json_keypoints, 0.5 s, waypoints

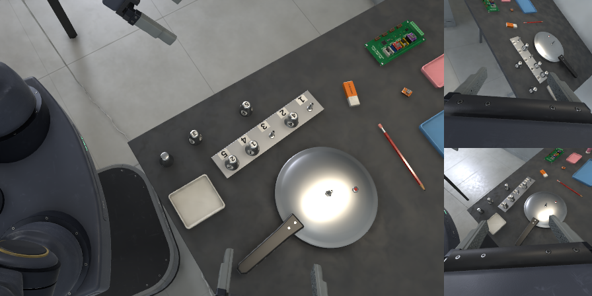R 403 -315 294, 40 65 -65, 84 -54 -3, 110. L 430 160 235, 61 -50 -61, -42 -86 29, 110. Camera 326 -312 874, 13 29 -95, 92 -39 1
{"right": {"points": [355.5, -393.7, 371.9, 348.5, -280.3, 296.2, 457.7, -350.6, 292.4]}, "left": {"points": [356.9, 220.1, 307.8, 403.3, 103.9, 253.3, 457.7, 215.9, 215.9]}}

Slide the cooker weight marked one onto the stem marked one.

{"right": {"points": [355.8, -393.5, 372.2, 348.8, -280.1, 296.5, 458.0, -350.5, 292.7]}, "left": {"points": [360.5, 189.2, 295.0, 417.1, 94.2, 231.3, 452.8, 170.1, 208.9]}}
